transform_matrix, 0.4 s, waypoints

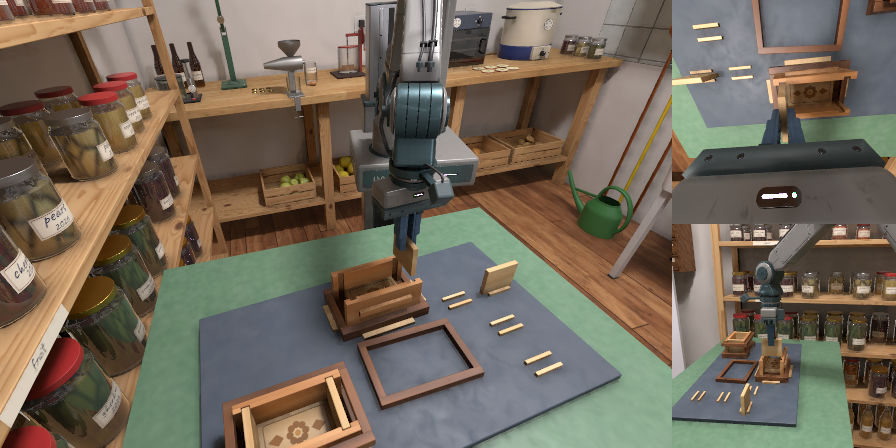R 577 -82 153, -1 0 -100, 29 -96 0, 9. Base. Camera 1031 -204 516, -82 1 -57, 4 100 -5
matrix: 0.957 0.290 -0.006 0.577 0.291 -0.957 0.002 -0.082 -0.005 -0.003 -1.000 0.153; gripper: 0.009
base: 0.000 0.000 0.000

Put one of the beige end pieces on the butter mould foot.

matrix: 0.956 0.293 -0.006 0.578 0.293 -0.956 0.000 -0.082 -0.005 -0.002 -1.000 0.149; gripper: 0.000
